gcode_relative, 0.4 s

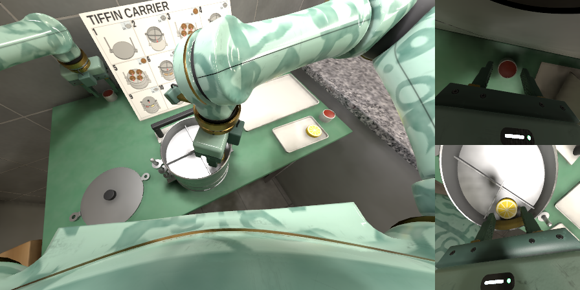R 304 -15 125, 0 0 -100, 93 -36 0, 54. L 630 387 40, 18 6 -98, 32 -95 0, 60. Base. Camera 158 -5 436, 46 -4 -89, -8 -100 0

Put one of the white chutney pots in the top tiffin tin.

T1 G91 G1 X-0.7 Y0.0 Z45.4 A-0.5 B0.1 C0.0 S53.6
T2 G91 G1 X-0.2 Y-0.1 Z-10.0
